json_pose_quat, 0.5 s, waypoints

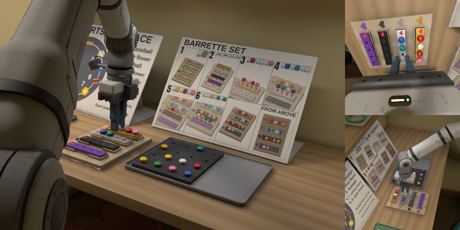R 475 509 64, -1 0 -100, 91 42 -1, 16. Camera -9 -343 419, 58 75 -31, 80 -59 8
{"arm": {"position": [0.475, 0.509, 0.064], "rotation": [0.002, -0.540, -0.841, 0.004], "gripper": 0.016}}

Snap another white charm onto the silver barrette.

{"arm": {"position": [0.475, 0.510, 0.059], "rotation": [0.002, -0.540, -0.841, 0.003], "gripper": 0.000}}
